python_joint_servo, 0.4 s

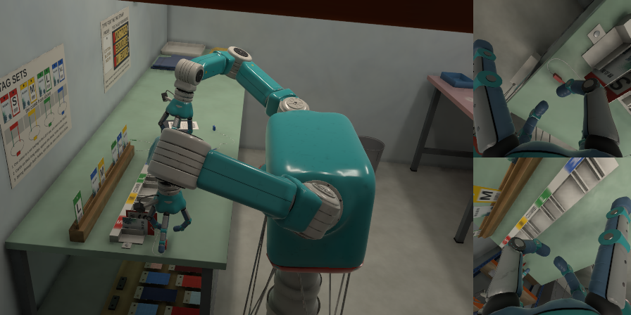R joints 99 74 -69 119 -76 81 67, 433 -207 186, 19 16 -97, -98 -1 -19, 13, tips 0 -13 111, 96 0 109, 0 13 112, -96 0 108. L joints 119 47 -107 116 -71 60 81, 387 112 66, 0 0 -100, 100 -2 0, 22, tips 0 18 111, 96 0 109, 0 -18 111, -93 0 111. Torso joints 313. Base. Camera 224 1045 788, 0 -89 -46, -100 -4 8
right.servo_j([1.724, 1.286, -1.207, 2.078, -1.322, 1.417, 1.176])
right.gripper.move(0.013)
right.move_thumb(0.000, -0.013, 0.111)
right.move_index(0.096, 0.000, 0.109)
right.move_middle(0.000, 0.013, 0.112)
right.move_ring(-0.096, 0.000, 0.108)
left.servo_j([2.080, 0.815, -1.876, 2.033, -1.233, 1.041, 1.421])
left.gripper.move(0.022)
left.move_thumb(0.000, 0.018, 0.111)
left.move_index(0.096, 0.000, 0.109)
left.move_middle(0.000, -0.018, 0.111)
left.move_ring(-0.093, 0.000, 0.111)
torso.move(0.313)
base.move(0.000, 0.000, 0.000)

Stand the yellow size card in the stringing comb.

right.servo_j([1.724, 1.287, -1.207, 2.079, -1.322, 1.416, 1.177])
right.move_thumb(0.000, -0.014, 0.111)
right.move_index(0.095, 0.000, 0.109)
left.servo_j([2.130, 0.949, -1.853, 2.073, -1.234, 1.050, 1.364])
left.move_index(0.095, 0.000, 0.109)
left.move_middle(0.000, -0.017, 0.111)
left.move_ring(-0.096, 0.000, 0.108)
